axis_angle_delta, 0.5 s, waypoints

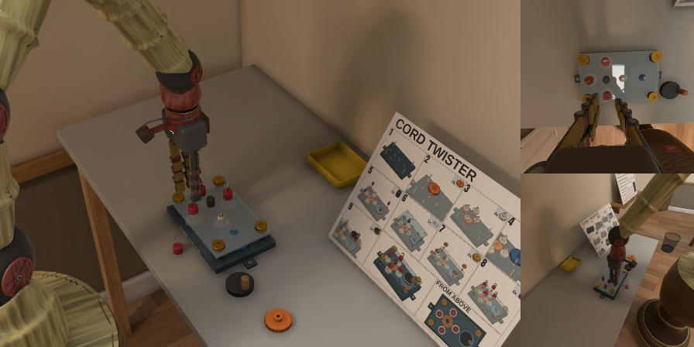R 445 262 117, 0 0 -100, 5 -100 0, 32. Base. Camera 42 -740 1034, 38 67 -64, 87 -50 -1

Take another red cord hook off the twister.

position: 0.0 0.1 -4.7; rotation: 0.62 -0.78 0.05 0.4
base: 0.0 0.0 0.0
